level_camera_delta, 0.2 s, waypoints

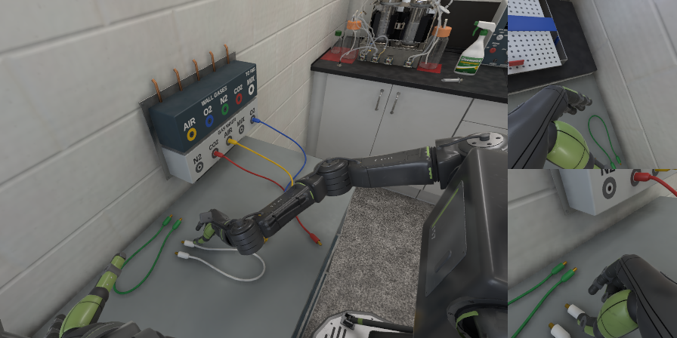R -188 639 444, -71 70 -3, -3 1 100, 17, tips 15 24 124, 15 69 125, 7 43 74, -10 40 66, -21 39 60. L -236 352 153, -30 37 88, 68 -56 47, 96, tips 15 12 123, 21 -106 124, 4 -106 125, -13 -107 122, -28 -104 102. Base. Camera 694, -3 66 75, 100 4 0

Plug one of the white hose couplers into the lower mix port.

R500500500500500500501t500500500i500500500m500500500l500500501 L500500500501499500500i500500500m500500500 B500500500
